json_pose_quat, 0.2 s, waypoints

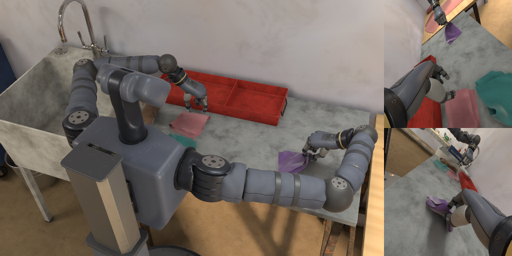R 479 -404 69, 0 29 -96, -1 96 29, 0, tips 16 40 123, 16 56 124, 6 45 62, -10 43 56, -22 42 51. L 479 46 131, 0 0 -100, -26 97 0, 20, tips 15 -23 124, 15 -72 125, 6 -44 74, -10 -40 66, -21 -39 59. Base. Camera -539 -555 1141, 62 38 -68, 48 -88 -6
{"right": {"position": [0.479, -0.404, 0.069], "rotation": [0.001, 0.004, -0.990, -0.144], "gripper": 0.000, "thumb": [0.016, 0.040, 0.123], "index": [0.016, 0.056, 0.124], "middle": [0.006, 0.045, 0.062], "ring": [-0.010, 0.043, 0.056], "little": [-0.022, 0.042, 0.051]}, "left": {"position": [0.479, 0.046, 0.131], "rotation": [0.001, 0.130, -0.991, 0.001], "gripper": 0.020, "thumb": [0.015, -0.023, 0.124], "index": [0.015, -0.072, 0.125], "middle": [0.006, -0.044, 0.074], "ring": [-0.010, -0.040, 0.066], "little": [-0.021, -0.039, 0.059]}, "base": [0.000, 0.000, 0.000]}

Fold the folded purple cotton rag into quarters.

{"right": {"position": [0.479, -0.418, 0.057], "rotation": [0.003, 0.004, -0.988, -0.153], "thumb": [0.018, 0.057, 0.116], "index": [0.019, 0.037, 0.116], "ring": [-0.011, 0.043, 0.056]}, "left": {"thumb": [0.015, -0.023, 0.125], "index": [0.016, -0.072, 0.125]}}
